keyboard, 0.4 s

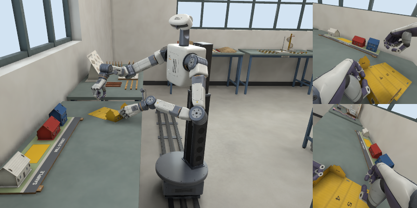R -364 553 1518, 11 99 -12, -53 -4 -85, 4, tips 17 33 106, 18 61 108, 6 43 74, -10 40 66, -22 39 60. L -218 635 1477, -63 61 49, 69 14 71, 0, tips 18 -37 103, 19 -59 105, 7 -44 69, -10 -41 61, -21 -40 55. Base. Camera 673, 1 36 93, 100 -2 0

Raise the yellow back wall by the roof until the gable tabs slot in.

R> a43 f32 w51 i2 j3 L> z2
